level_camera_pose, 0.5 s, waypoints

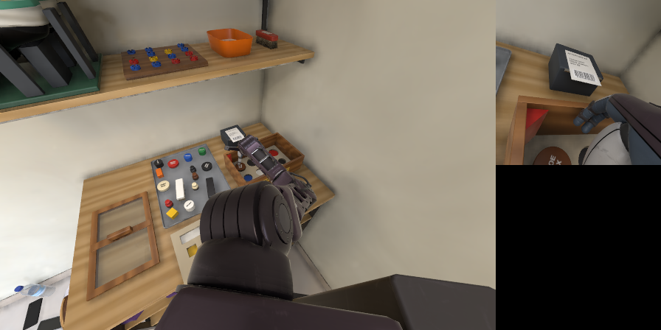R -39 593 568, -21 98 0, 8 1 100, 62, tips 13 2 105, 20 76 105, 5 76 105, -8 34 55, -18 33 50. Base. Head -83 49. Camera 684, 0 75 66, 100 0 0
R490648392479598500508501600062t500500500i500500500m500500500r500500500l500500500 B500500500 E500500

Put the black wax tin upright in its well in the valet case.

R469640393489599500499500600067t500498500i500503500m500503500
